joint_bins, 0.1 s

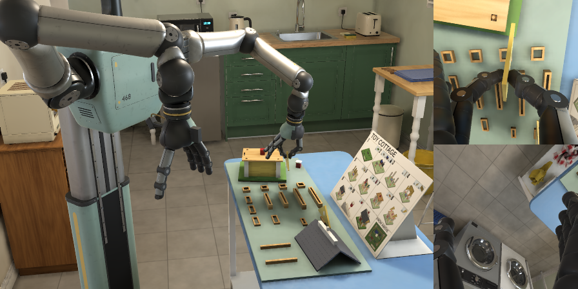R joints 139 40 -130 111 -73 31 63, 496 -253 1242, 0 0 -100, 0 100 0, 126, tips 0 -75 145, 23 74 147, 0 74 147, -23 74 147. L joints 88 80 -113 93 -76 -3 -44, 355 561 956, -18 7 -98, 83 55 -12, 0, tips 0 10 145, 23 -85 143, 0 -7 147, -23 -78 145. Torso joints 885. Base. Camera 1114 -977 1722, -54 75 -39, 82 57 -3

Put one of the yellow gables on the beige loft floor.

128 128 128 128 128 128 128 255 128 128 128 128 128 128 128 128 128 128 128 128 129 139 130 126 126 127 111 0 128 128 128 128 128 128 128 128 128 128 128 128 128 128 128 128
